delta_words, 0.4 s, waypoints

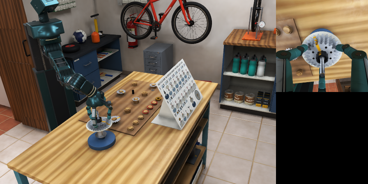R -251 706 1125, 0 100 -1, -92 -1 -38, 90, tips 0 -54 153, 46 27 153, -46 27 152. Base. Camera 849, -3 45 89, 100 7 0

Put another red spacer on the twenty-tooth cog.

R right 1 up 51 away 1 tipaway 0 close 24t500514500i489493500m511493500 B500500500
